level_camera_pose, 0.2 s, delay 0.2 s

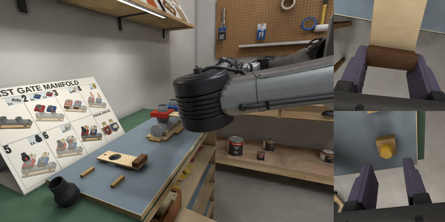R 232 251 1005, 0 100 0, 43 0 90, 36. L 151 204 656, -30 94 15, 44 0 90, 53. Base. Camera 1205, -1 27 96, 100 4 0
R558563501500600500543500590036 L538551414470594515544500590053 B500500500

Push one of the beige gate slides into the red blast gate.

L529551418469594515544500590043
